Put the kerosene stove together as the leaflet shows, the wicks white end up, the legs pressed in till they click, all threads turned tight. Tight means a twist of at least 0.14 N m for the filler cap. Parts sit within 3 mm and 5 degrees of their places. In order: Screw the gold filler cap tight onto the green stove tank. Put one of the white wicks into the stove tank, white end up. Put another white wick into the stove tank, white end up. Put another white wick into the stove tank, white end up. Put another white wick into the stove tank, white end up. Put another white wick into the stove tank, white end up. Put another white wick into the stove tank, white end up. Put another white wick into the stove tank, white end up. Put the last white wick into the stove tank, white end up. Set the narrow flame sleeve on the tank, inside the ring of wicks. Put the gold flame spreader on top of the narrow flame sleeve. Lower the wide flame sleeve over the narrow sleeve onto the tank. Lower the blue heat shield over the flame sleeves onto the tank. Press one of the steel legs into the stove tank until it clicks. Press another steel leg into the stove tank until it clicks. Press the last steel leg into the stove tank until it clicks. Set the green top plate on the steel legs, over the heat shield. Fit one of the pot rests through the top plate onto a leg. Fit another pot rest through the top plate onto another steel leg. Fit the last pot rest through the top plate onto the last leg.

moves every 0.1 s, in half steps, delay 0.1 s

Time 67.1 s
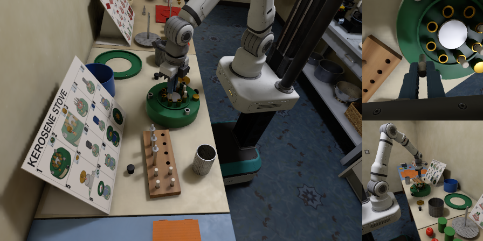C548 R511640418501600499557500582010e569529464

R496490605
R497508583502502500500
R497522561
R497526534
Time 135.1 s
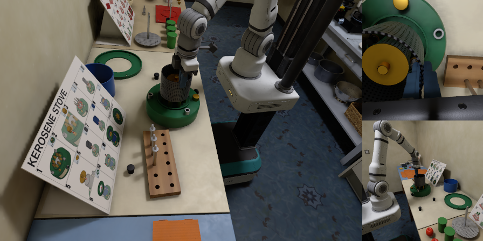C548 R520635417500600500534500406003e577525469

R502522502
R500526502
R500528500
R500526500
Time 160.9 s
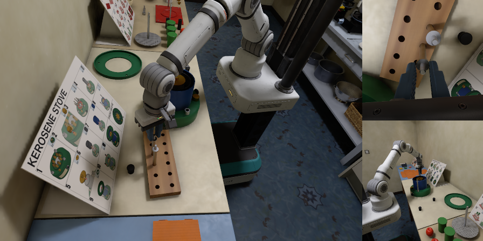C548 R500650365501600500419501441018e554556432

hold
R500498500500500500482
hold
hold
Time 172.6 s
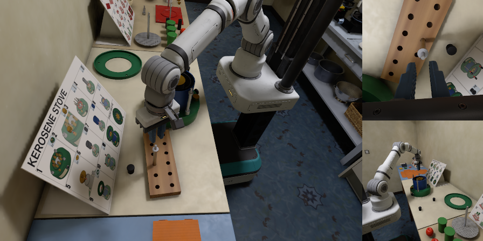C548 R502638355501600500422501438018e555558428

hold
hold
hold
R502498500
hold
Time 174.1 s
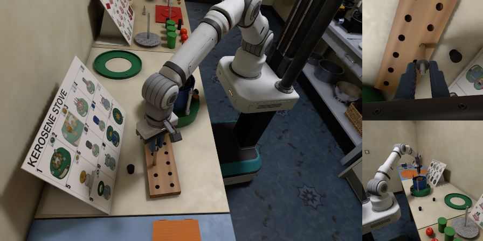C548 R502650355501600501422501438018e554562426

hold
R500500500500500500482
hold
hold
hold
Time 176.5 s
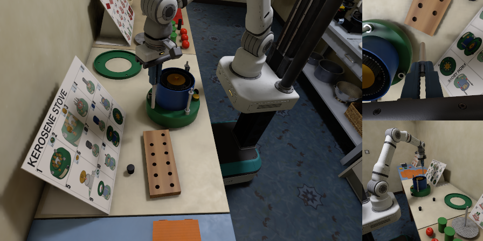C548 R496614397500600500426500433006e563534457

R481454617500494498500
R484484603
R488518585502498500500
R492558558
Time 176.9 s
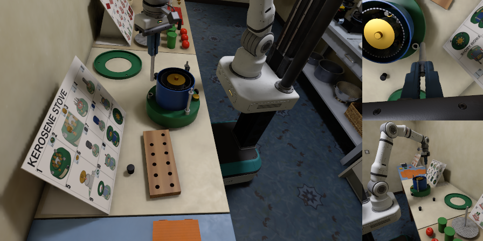C548 R492606422500600499428500430006e569527471

R495584536
R497586516
R499572506
R502548500
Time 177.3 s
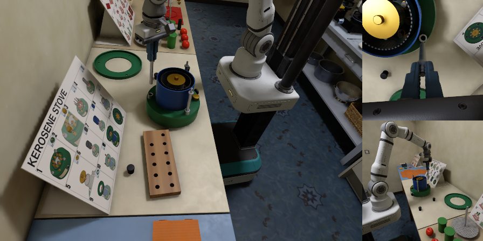C548 R491620429500600500429500430006e566528471

R502528500
R500514500
hold
hold
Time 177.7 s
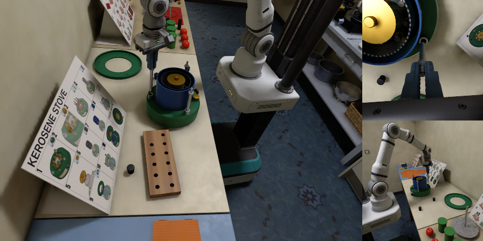C548 R491628429500600500429500430006e564530470

hold
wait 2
R500506498
R501514496
R500520498
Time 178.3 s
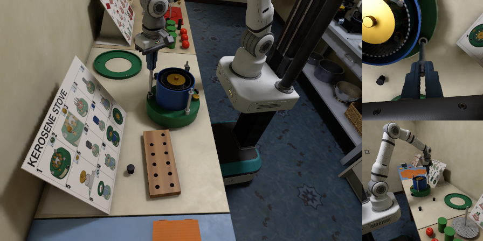C548 R491628429500600500428500430006e563530470

R500518500
R502516500
R500516500
R500518500
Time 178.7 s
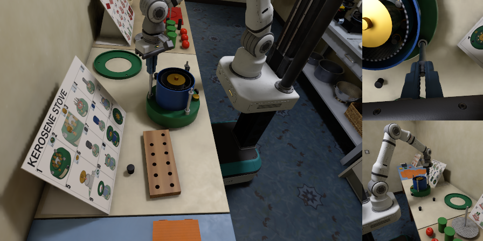C548 R491632428500600500428500430006e562531469

R500520500
R502520500
R500518500
R500520500
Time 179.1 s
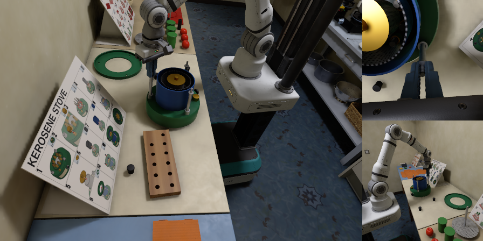C548 R491635428500600500428500430006e561531468

R500526500
hold
hold
R500514502
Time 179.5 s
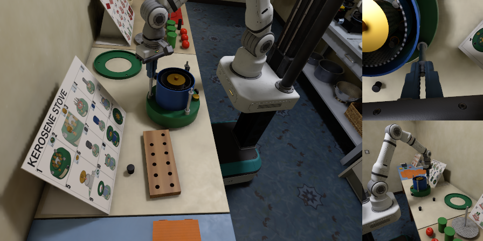C548 R491636428500600500429500430006e561532468

R500504502
R500498502
R500494502
hold
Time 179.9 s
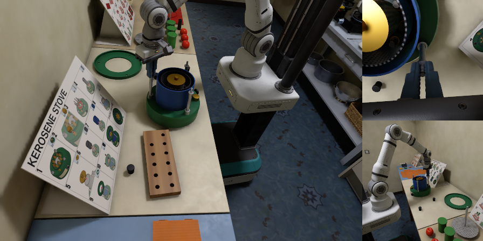C548 R491636428500600500429500430006e561532468

hold
R500498502500500500512
R500500500
hold
hold
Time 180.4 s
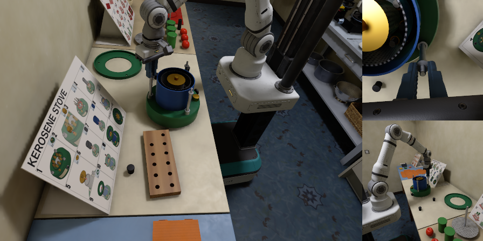C548 R491636428500600500429500430018e561532468

hold
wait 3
R500490502
R500478502
R500468500
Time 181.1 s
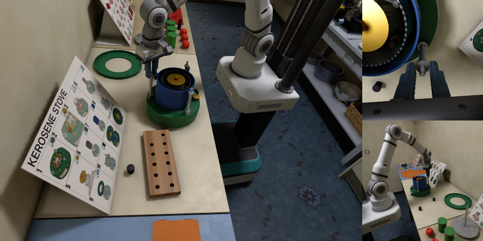C548 R491635428500600500429500430018e562531469

R497468503500500500540
R486482517500498500540
R472502537500492500540
R455522560500472500540
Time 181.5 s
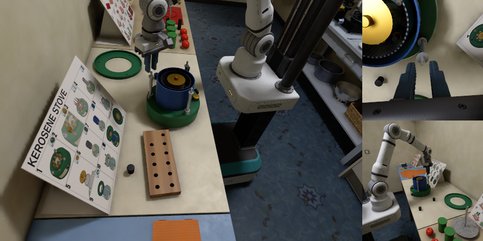C548 R490630430500600500429500430019e563530470

R443536576500452500540
R435546586500440500533
R432552590500436500500
R430556591502434500500
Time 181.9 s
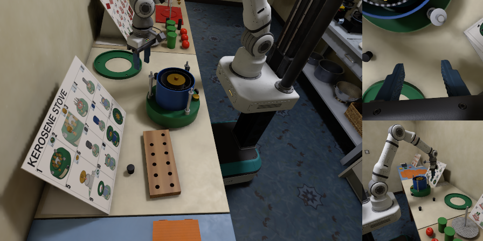C548 R479636444500600499452500412055e555533474

R430554591502432500500
R430556591502432500500
R432556590500434502500
R440560579500444502500
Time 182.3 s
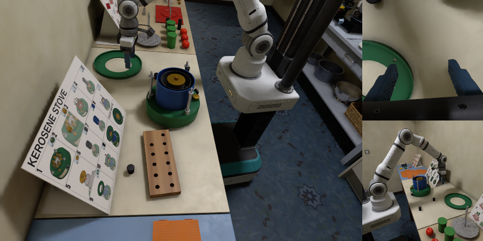C548 R464648463501600500498500400070e541541479

R449560567502454502500
R463556547502472500500
R475550532
R488538516
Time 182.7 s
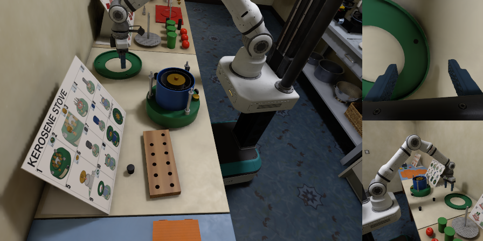C548 R453661478501600500531499405070e529552486

R497526505
R500512500
hold
hold
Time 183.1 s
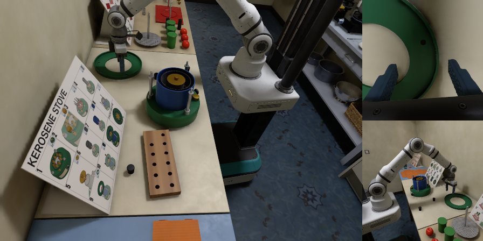C548 R451666479500600500531500405070e527554486

hold
R500508500
R498518500
R498534498
R497544497
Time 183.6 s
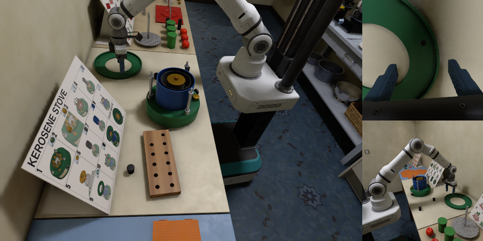C548 R451668479500600500531500405070e525556485

R498548498
R498542498
R500530498
R500520500
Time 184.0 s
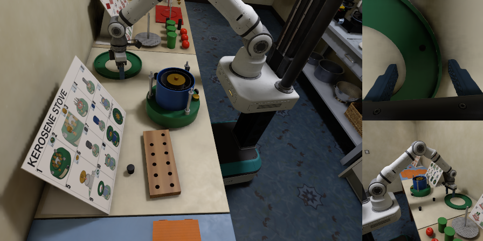C548 R451678479500600500531500405070e522561485

hold
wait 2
R502500500500500500460
R502500500500500500460
R500500500500500500460
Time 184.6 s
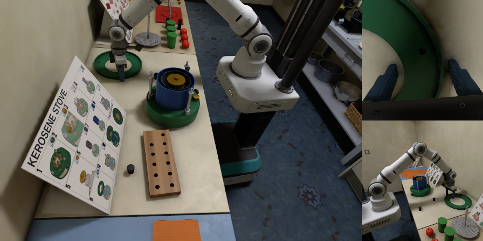C548 R451679479500600500531500405070e521561485

R500500500
R500500500500500500460
R500500500500500500460
R500500500500500500490
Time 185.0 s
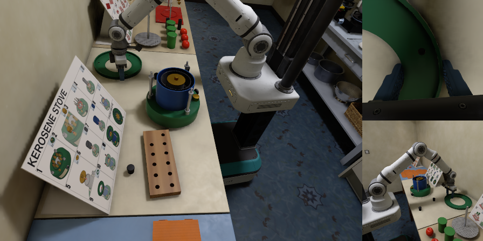C548 R451679479500600500531500405053e521561485

R500500500500500500490
R500500500500500500490
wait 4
R500488500
R500472500
R500444502
R500416502
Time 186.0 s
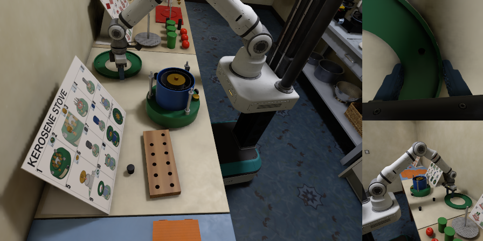C548 R451677478501600499531499405053e522560485

R500390500
R503376497
R516374483
R531380468
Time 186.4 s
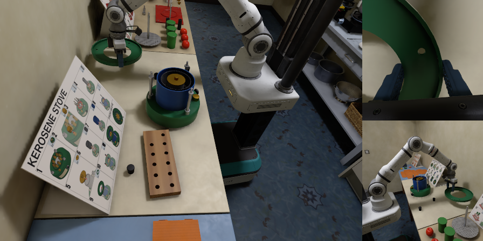C548 R451654478501600499531499405053e533548485

R554400446
R572422431
R585446418502498500500
R588462412
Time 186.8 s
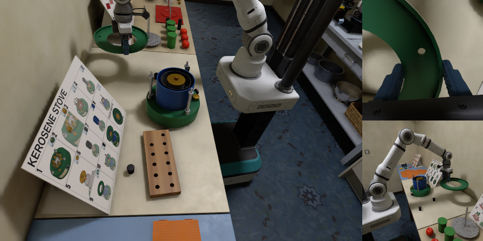C548 R463635466500600499531499405053e548536481

R593472409
R593472409
R593472409500498500500
R593472409
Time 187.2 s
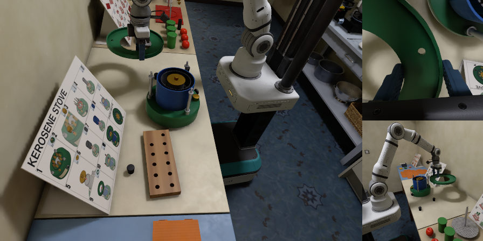C548 R482629448500600500531500405053e562529476

R593474409
R593474409
R593474409
R590474411500498500500
